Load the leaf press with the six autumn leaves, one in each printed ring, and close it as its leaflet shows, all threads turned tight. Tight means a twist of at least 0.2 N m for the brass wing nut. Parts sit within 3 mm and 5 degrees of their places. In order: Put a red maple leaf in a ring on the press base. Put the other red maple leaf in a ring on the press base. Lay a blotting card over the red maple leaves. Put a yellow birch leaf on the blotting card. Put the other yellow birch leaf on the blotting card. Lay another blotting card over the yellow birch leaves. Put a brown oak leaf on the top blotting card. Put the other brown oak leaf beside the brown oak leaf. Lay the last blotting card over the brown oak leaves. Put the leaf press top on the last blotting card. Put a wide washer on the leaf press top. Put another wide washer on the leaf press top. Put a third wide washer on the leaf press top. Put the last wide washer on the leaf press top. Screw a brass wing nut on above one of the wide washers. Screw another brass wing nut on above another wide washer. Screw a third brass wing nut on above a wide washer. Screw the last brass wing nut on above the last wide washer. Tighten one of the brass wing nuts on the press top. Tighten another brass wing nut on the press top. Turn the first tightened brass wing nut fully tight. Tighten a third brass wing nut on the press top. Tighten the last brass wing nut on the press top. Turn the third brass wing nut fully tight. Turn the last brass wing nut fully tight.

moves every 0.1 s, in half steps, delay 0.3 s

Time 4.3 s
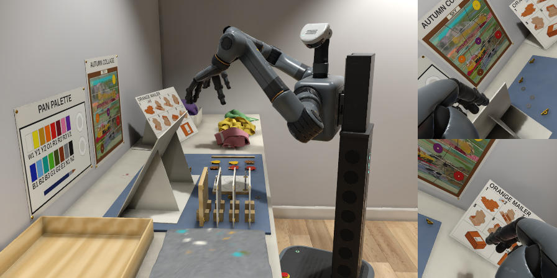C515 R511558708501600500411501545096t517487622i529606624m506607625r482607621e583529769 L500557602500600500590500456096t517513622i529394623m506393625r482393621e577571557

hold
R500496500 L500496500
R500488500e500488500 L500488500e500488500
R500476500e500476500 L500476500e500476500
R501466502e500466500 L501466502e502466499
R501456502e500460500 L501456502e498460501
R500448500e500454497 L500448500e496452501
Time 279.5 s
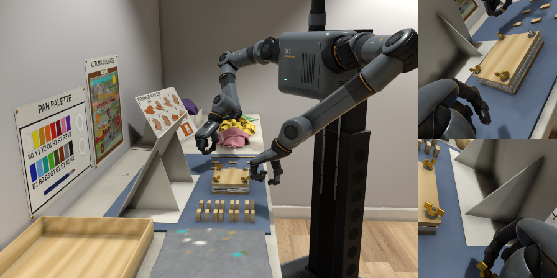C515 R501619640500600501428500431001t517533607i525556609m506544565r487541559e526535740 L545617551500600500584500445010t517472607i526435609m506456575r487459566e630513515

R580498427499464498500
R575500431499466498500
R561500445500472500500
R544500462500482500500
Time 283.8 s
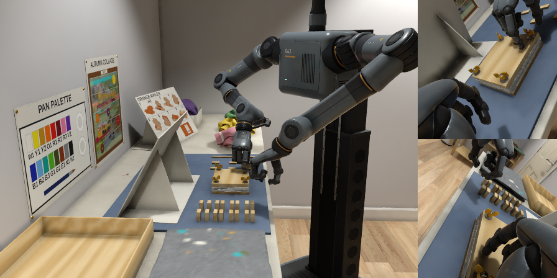C515 R534623611500600497469498405051t517502623i528596625m506544575r487541566e520556721 L546617552500600500584500445010t517472607i526435609m506456575r487459566e630513515

R468468564503490500500i499487502 L501498504
R457476582502480499500i499487501
R449484588502474499500i499493500
R446486588500470500500
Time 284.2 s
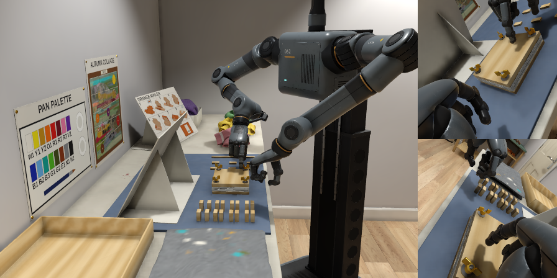C515 R530616618500600500472500404052t517502623i528598625m506544575r487541566e519546728 L546617551500600500584500445010t517472607i526435609m506456575r487459566e630513515

R448490587500470500500
R452494583502470499500
R462498567502476499500
R475498548500484500500
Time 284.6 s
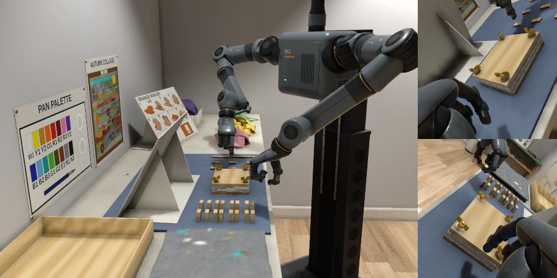C515 R519613637500600500493500400049t517502623i528591625m506544575r487541566e522521739 L545617551500600500584500445010t517472607i526435609m506456575r487459566e630513515

R488500526500492500500
hold
hold
hold
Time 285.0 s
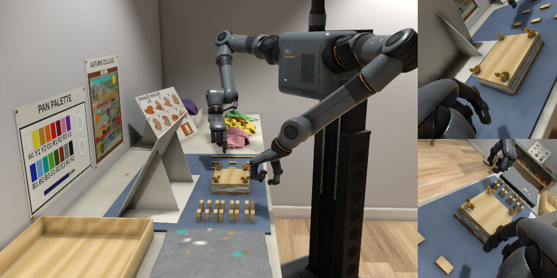C515 R513613648500600500505500400049t517502623i528591625m506544575r487541566e525509741 L545617552500600500584500445010t517472607i526435609m506456575r487459566e630513515

hold
R500496500e496492495 L500496500
R500482500e496476495 L500482500e503484500
R500466500e499464498 L500466500e503468500
R501454502e501456502 L500454500e503456500
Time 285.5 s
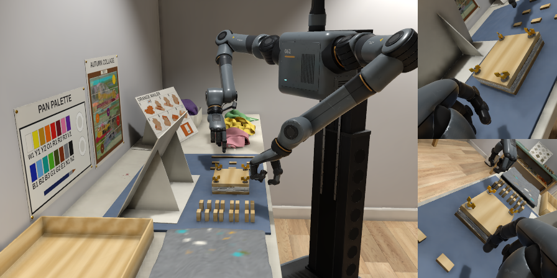C515 R513613648500600500505500400049t517502623i528591625m506544575r487541566e525509740 L545617551500600500584500445010t517472607i526435609m506456575r487459566e630513515

R501448502e501450502 L501448502e503450500
R500450500e500452500 L501450502e501452502
R500460500e499458498 L500460500e497456500
R500478500e495472497 L499476498e496472498
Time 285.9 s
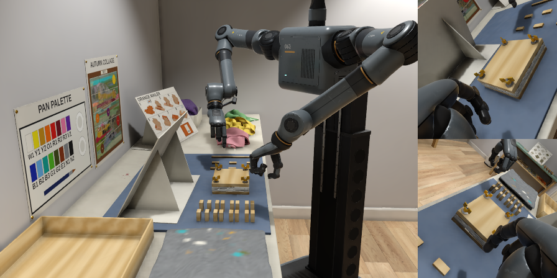C515 R513606648500600500505500400049t517502623i528591625m506544575r487541566e525502740 L545610551500600500584500445010t517472607i526435609m506456575r487459566e631507515

Re496490498 L499492498
hold
R500500500
hold
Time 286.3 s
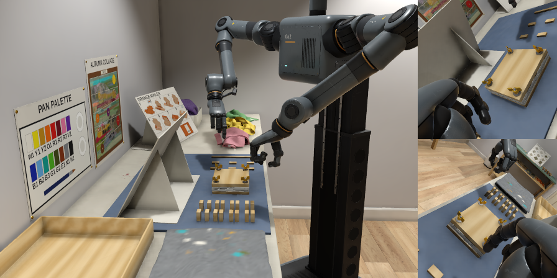C515 R513598648500600500505500400049t517502623i528591625m506544575r487541566e524493740 L545601551500600500584500445010t517472607i526435609m506456575r487459566e630498515

hold
B500500502
B500500510
B500500521
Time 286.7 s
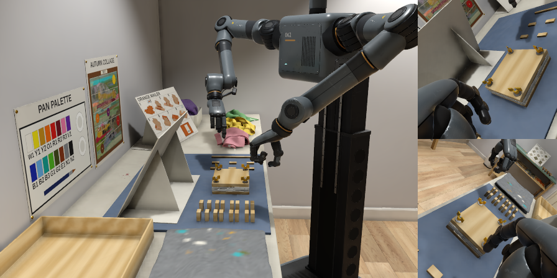C515 R513598648500600500506500400049t517502623i528591625m506544575r487541566e524493740 L545602551500600500584500445010t517472607i526435609m506456575r487459566e630498515

L502500499 B500500534
R502498496 B500500545
L503500497 B500500554
B500500562
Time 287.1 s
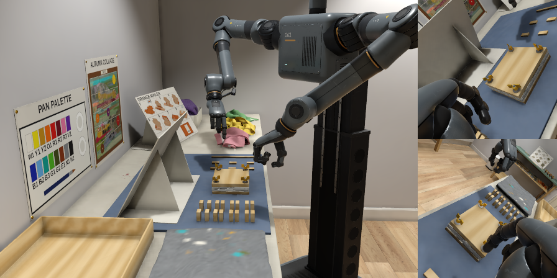C515 R513598644500600500509500400049t517502623i528591625m506544575r487541566e522493737 L549602549500600500586500448010t517472607i526435609m506456575r487459566e634498516

L503500500 B500500568
R500500500 B501500574
B501500578
B501500579
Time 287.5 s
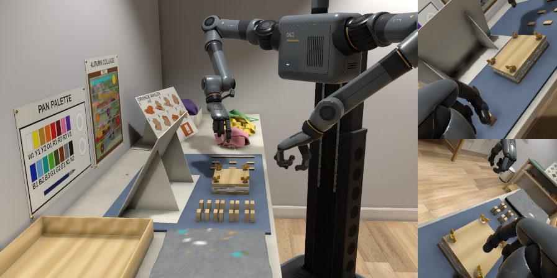C515 R515598624500600500528500404049t517502623i528591625m506544575r487541566e505493716 L569602538500600500594500466010t517472607i526435609m506456575r487459566e661498522

R502500499500498500500 B501500580
B501500578
B501500576
B501500570
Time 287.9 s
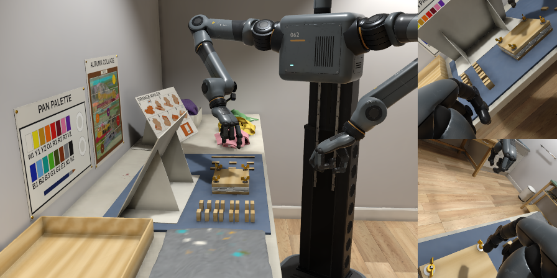C515 R523598601500600500550500414049t517502623i528591625m506544575r487541566e492493689 L596602530500600500599500488010t517472607i526435609m506456575r487459566e688498536

B501500563
R498500501 B501500555
B501500545
B501500535
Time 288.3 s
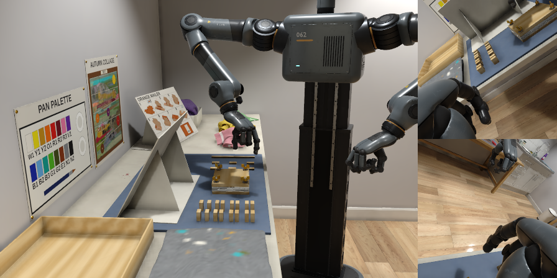C515 R535598583500600500568500426049t517502623i528591625m506544575r487541566e486493661 L621602528500600500600500510010t517472607i526435609m506456575r487459566e710498554

L497498500 B501500523
R497500503500502500500 B501500511
B504500503
L497500500 B512500500
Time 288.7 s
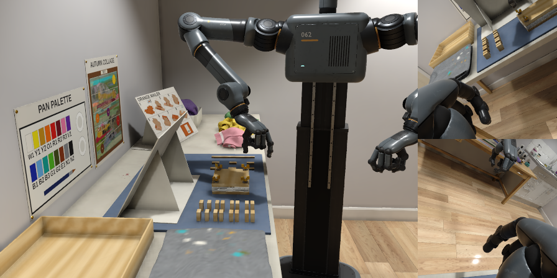C515 R543598574500600500575500434049t517502623i528591625m506544575r487541566e485493647 L634602530500600500598500521010t517472607i526435609m506456575r487459566e719498565

R499500498 B523500500
B535500503
B546500507
B554501508
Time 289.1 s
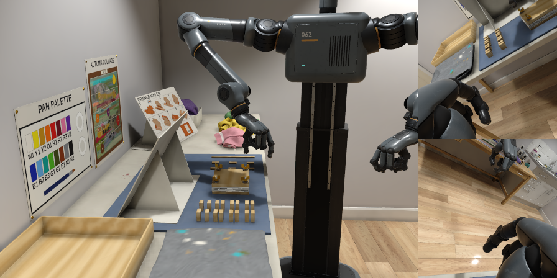C515 R541597573500600500574500433049t517502623i528591625m506544575r487541566e484493645 L632601527500600499598501520010t517472607i526435609m506456575r487459566e719498562

B560501507
B564501506
B567501503
B565501503
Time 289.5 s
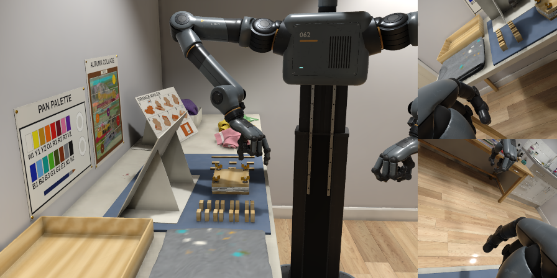C515 R535598548500600500575500434049t517502623i528591625m506544575r487541566e477493621 L626602503500600500598500521010t517472607i526435609m506456575r487459566e711498539

B563501503
B558501502
B551501502
B542501501
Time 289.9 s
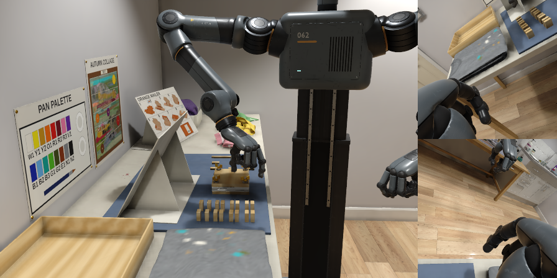C515 R528598524500600500575500434049t517502623i528591625m506544575r487541566e471493600 L619602479500600500598500521010t517472607i526435609m506456575r487459566e706498518

B531501500
B520501499
B508501497
B500501493
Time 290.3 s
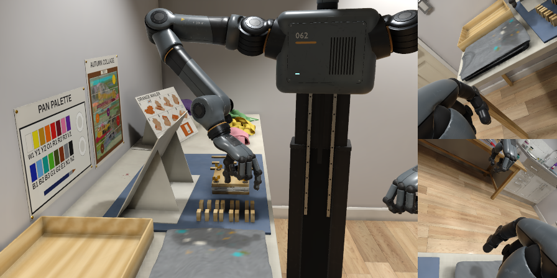C515 R522598502500600501575500434049t517502623i528591625m506544575r487541566e464493575 L614602458500600500598500522010t517472607i526435609m506456575r487459566e699498495

B497501486
B496501477
R497500500 L497500500 B494501469
B492501461
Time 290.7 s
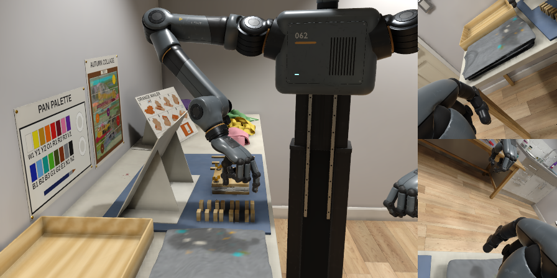C515 R521598502500600500574500433049t517502623i528591625m506544575r487541566e464493575 L612602457500600500598500520010t517472607i526435609m506456575r487459566e697498491

R498500501 B490502455
L500498503 B489502448
B487502443
R500500503 B486502437
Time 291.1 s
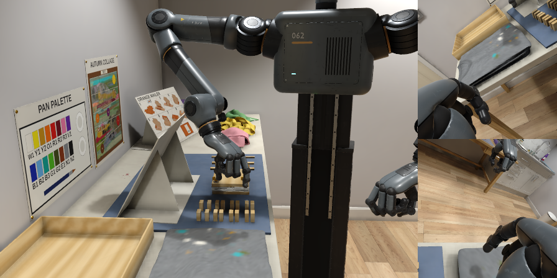C515 R514598514500600500566500425049t517502623i528591625m506544575r487541566e466493593 L599602458500600500600500509010t517472607i526435609m506456575r487459566e689498484

B485502432
B485502428
L498500501 B484502425
B483502421
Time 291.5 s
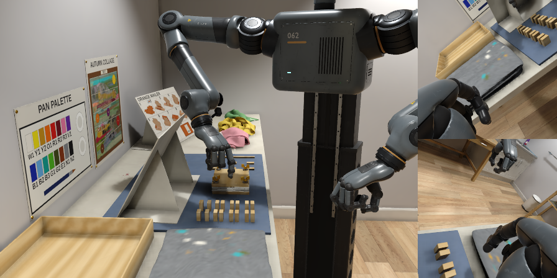C515 R507598533500600500553500415049t517502623i528591625m506544575r487541566e471493615 L582602464500600500600500493010t517472607i526435609m506456575r487459566e677498475

B483502419
R501498502 B483502418
B483502419
L502500499500502500500 B483502419
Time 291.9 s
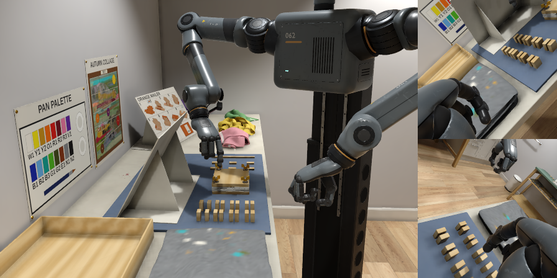C515 R503598565500600500529500404049t517502623i528591625m506544575r487541566e492493657 L557602479500600500594500467010t517472607i526435609m506456575r487459566e648498464

B483502421
B484502423
B485502427
B486502431
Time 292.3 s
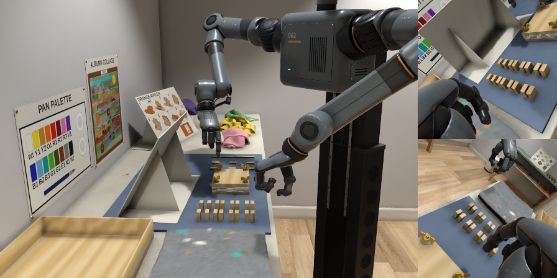C515 R507598595500600500505500400049t517502623i528591625m506544575r487541566e519493687 L538602498500600500583500444010t517472607i526435609m506456575r487459566e623498461

B486502435
B488502440
B489502447
B491502454
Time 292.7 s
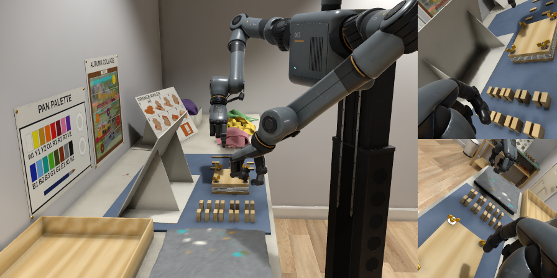C515 R516598619500600500484500401049t517502623i528591625m506544575r487541566e547493706 L526602518500600500569500428010t517472607i526435609m506456575r487459566e601498464

R499500498 B492502462
L500500497 B494502469
B496502477
R500500497 B498502485
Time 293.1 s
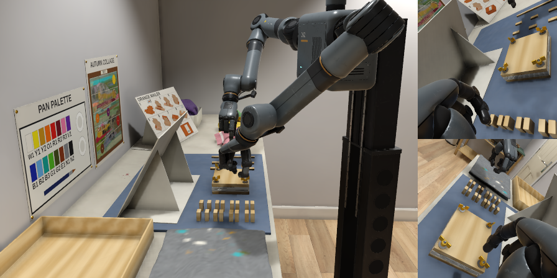C515 R525598634500600500470500405049t517502623i528591625m506544575r487541566e568493716 L521602532500600500558500419010t517472607i526435609m506456575r487459566e587498468

R499500496 L500502497500498500500
hold
hold
hold
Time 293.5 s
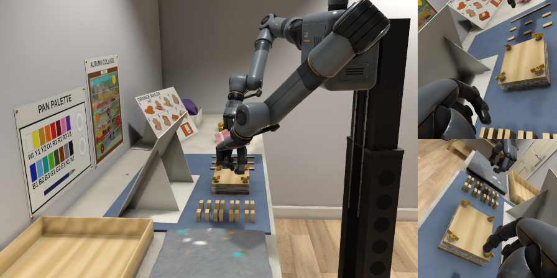C515 R528598638500600500466500406049t517502623i528591625m506544575r487541566e574493718 L519602537500600500555500416010t517472607i526435609m506456575r487459566e583498470

hold
hold
hold
hold
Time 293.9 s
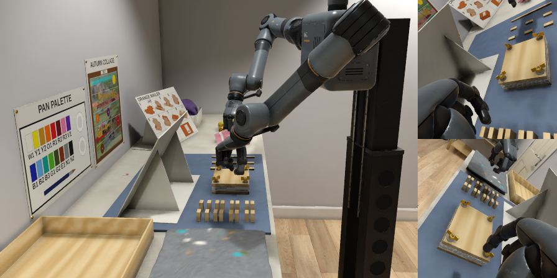C515 R528598638500600500466500406049t517502623i528591625m506544575r487541566e574493718 L519602536500600500555500417010t517472607i526435609m506456575r487459566e583498470

hold
R484508487500506500500 L502502524500502500500t501506501i501494500 B500500500
R467516470500512500500 L506508550500504500500t501511502i501488501
R452530459500516500500 L507516573500508500500t501513505i501484506
R443542454500520500500 L507524586500510500500t499517511i501483513
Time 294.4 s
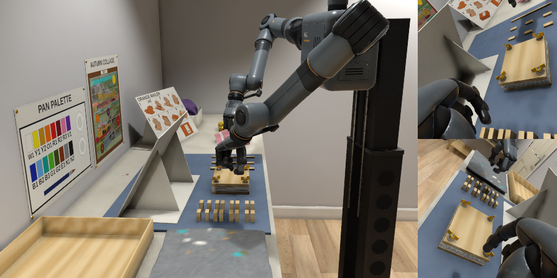C515 R528598638500600500465500406049t517502623i528591625m506544575r487541566e575493718 L519602537500600500555500416010t517472607i526435609m506456575r487459566e583498470

R444550453498522501500 L508530593500510500500t499516514i501486514
R448550455500522503500 L510534592500508500500
R460540466500518503500 L512534587501508502500
R472530477500514503500 L512534582501508502500i500500501
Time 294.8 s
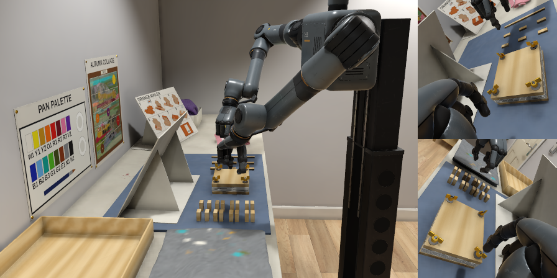C515 R519604630501600500455501411049t517502623i528591625m506544575r487541566e567506716 L521605551500600500550500413033t517486613i527418616m506456575r487459566e578508472

R488516489 L509530566500508500500
R497506497500502500500 L506524547
L502512524
hold
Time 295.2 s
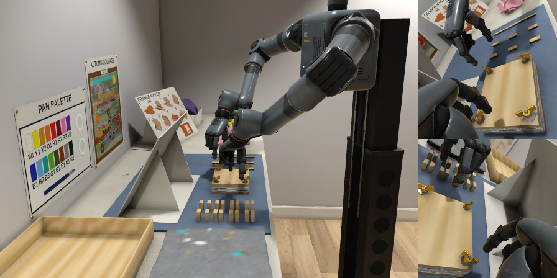C515 R510613622500600500443500418049t517502623i528591625m506544575r487541566e562521711 L522612570500600500545500411048t516498623i528410625m506456575r487459566e571523479

L502500499501502502500
hold
hold
hold
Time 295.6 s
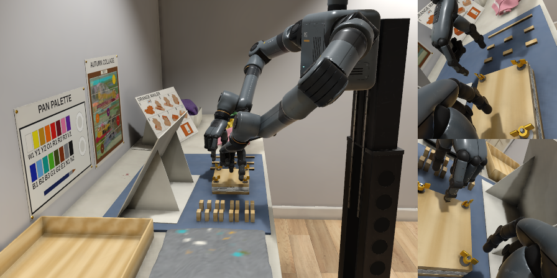C515 R509614622500600500443500418049t517502623i528591625m506544575r487541566e562522710 L523616576500600500543500410048t516498623i528410625m506456575r487459566e568529482

R520502504 L499516498
R539506509 L497534497
R544514512 L502536499502502499500
R538522510 L502530499
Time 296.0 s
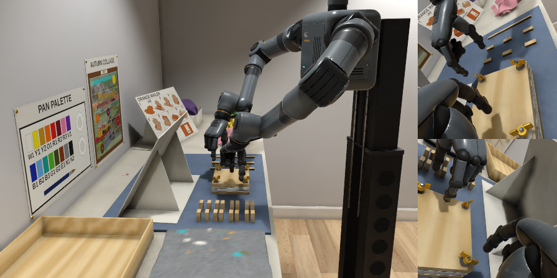C515 R510613622500600500443500418049t517502623i528591625m506544575r487541566e563522711 L523616576500600500542500409048t516498623i528410625m506456575r487459566e568529482

R522532505 L500528500500500500500
R507538502 L500530497
R497534500 L500530494i500497500
R496526501
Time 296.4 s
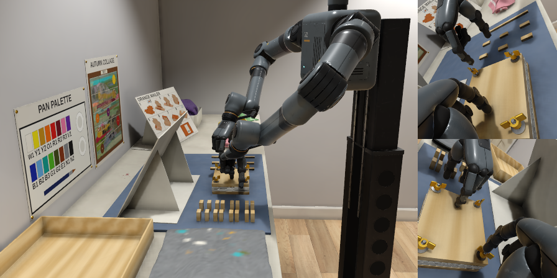C515 R518617624500600500443500418049t517502623i528591625m506544575r487541566e569525713 L523622576500600502541501409047t516498623i527412625m506456575r487459566e568532484

Li500496500
R496506501 L500528494
Li500495501
hold
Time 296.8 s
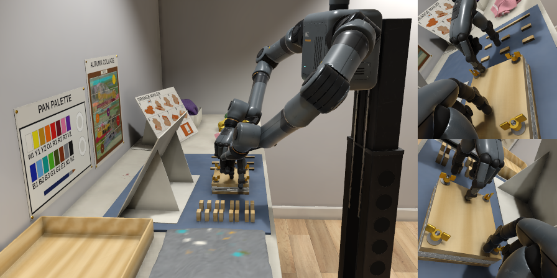C515 R519623624500600500443500418048t517502623i528590625m506544575r487541566e569529711 L523623576499600504541505409047t516498623i527412625m506456575r487459566e569533484

R496504501502500499500i500501501
R497496503i500502501 Li500494500
R495488504 Li501493500
R491484505
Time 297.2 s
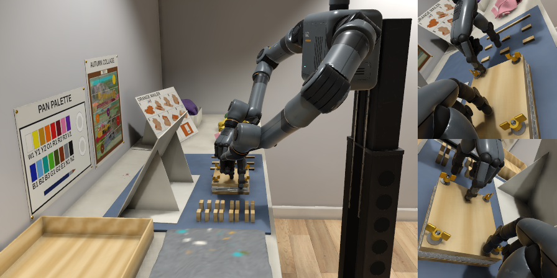C515 R519623624499600499443499418048t517502623i527589625m506544575r487541566e569529712 L523622576499600505541505409047t516498623i527412625m506456575r487459566e569533484

R487486506i500499499
R490492495 Li501492499
R493500482
R489502478 Li501492499
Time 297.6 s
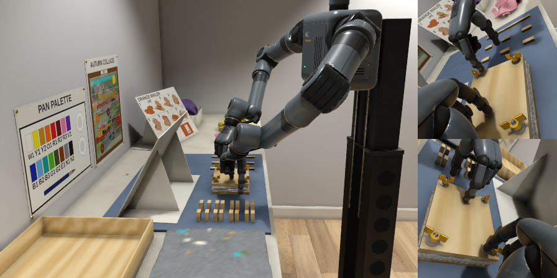C515 R518620624500600500443500418049t517502623i528591626m506544575r487541566e568526712 L523622576499600505541505409047t516498623i527411626m506456575r487459566e569533484

R480502480i500502500 Li501492499
R471502485 Li501491499
R466500495i500506500
R465500506 L500528497
